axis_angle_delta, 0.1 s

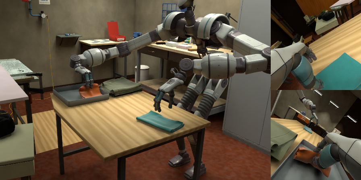R 780 -327 793, -1 42 -91, -2 91 42, 0, tips 23 53 151, 32 70 155, 6 66 152. L 635 367 844, 9 1 -100, -99 -10 -10, 80, tips 21 -8 153, 30 -108 155, 5 -108 155. Base. Camera 1519 1389 1372, -53 -79 -31, -83 55 3

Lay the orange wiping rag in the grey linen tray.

right position: 0.0 -1.4 -0.9; rotation: 1.00 -0.03 0.01 1.9; thumb: 0.2 2.5 -1.2; index: -0.3 -2.1 -0.9; middle: 0.1 -0.5 -0.2
left position: 0.0 0.0 0.0; gripper: 8.0; thumb: 0.0 0.0 0.0; index: 0.0 0.0 0.0; middle: 0.0 0.0 0.0
base: 0.0 0.0 0.0
